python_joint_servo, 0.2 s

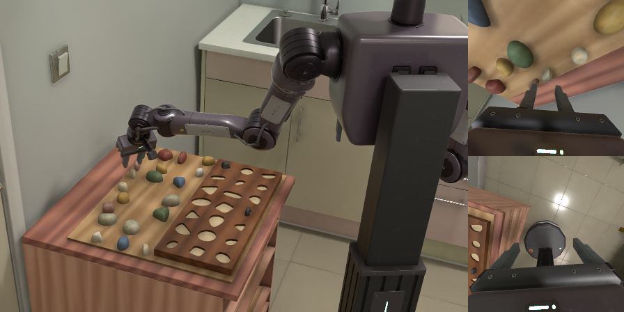R joints -1 1 -31 115 0 -114 31, 373 -44 983, 0 0 -100, 0 -100 0, 110. L joints 25 7 68 70 7 -67 -52, 432 643 864, 38 17 -91, -42 91 0, 37. Torso joints 867. Base. Camera -1308 551 1915, 85 -11 -51, -10 -99 5
right.servo_j([-0.023, 0.017, -0.541, 2.011, 0.005, -1.983, 0.537])
right.gripper.move(0.110)
left.servo_j([0.432, 0.123, 1.186, 1.215, 0.118, -1.174, -0.903])
left.gripper.move(0.037)
torso.move(0.867)
base.move(0.000, 0.000, 0.000)

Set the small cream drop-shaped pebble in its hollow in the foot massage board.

right.servo_j([-0.022, 0.016, -0.542, 2.010, 0.005, -1.983, 0.537])
left.servo_j([0.432, 0.127, 1.197, 1.182, 0.108, -1.145, -0.903])
